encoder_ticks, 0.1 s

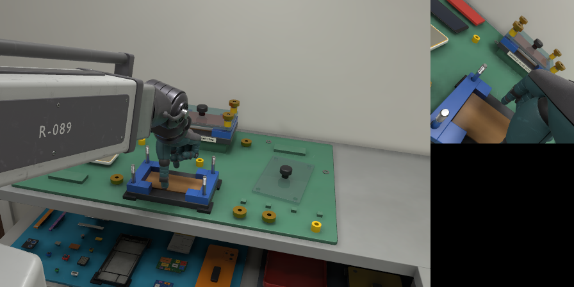R joints 25 72 36 10 -36 -16, 607 -216 52, 0 1 -100, 97 -26 0, 40, tips 15 4 122, 15 85 123, 7 33 75, -8 29 69, -17 31 61. Torso joints 710. Base. Camera -166 -246 536, 88 -7 -47, -5 -100 5
2328,2869,36,2166,1636,1868,40,15,4,122,15,85,123,7,33,75,-8,29,69,-17,31,61,710,0,0,2048

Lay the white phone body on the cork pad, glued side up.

2282,2913,31,2113,1601,1950,41,15,5,122,15,87,123,6,35,83,-9,30,74,-17,32,67,710,0,0,2048
